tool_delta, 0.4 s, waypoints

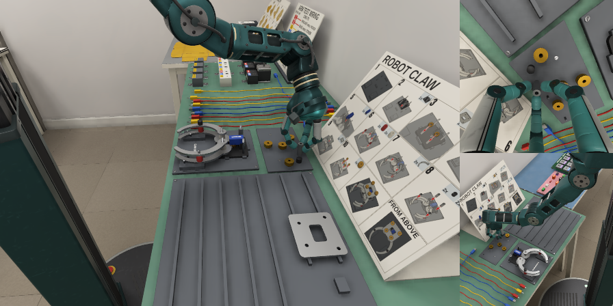R 185 410 607, 0 100 0, -47 0 88, 20, tips 0 -19 153, 15 9 152, -16 9 152. Base. Camera 446, -1 58 81, 100 2 0

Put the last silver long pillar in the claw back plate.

R499500503500500500497t500503500i497499500m502499500 B500500500
